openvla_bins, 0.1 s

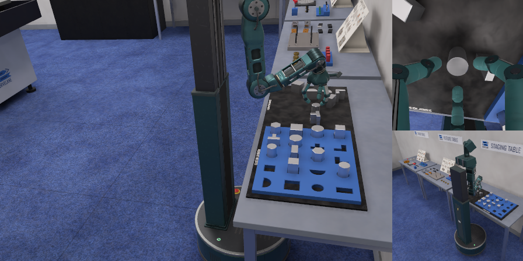R 563 -144 1679, 10 85 51, -53 48 -69, 55, tips 0 -36 152, 31 18 152, -31 18 152. Base. Camera 1708, -10 -85 -51

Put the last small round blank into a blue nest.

129 132 131 128 128 128 78 128 129 128 128 128 128 128 128 128 128 128 128
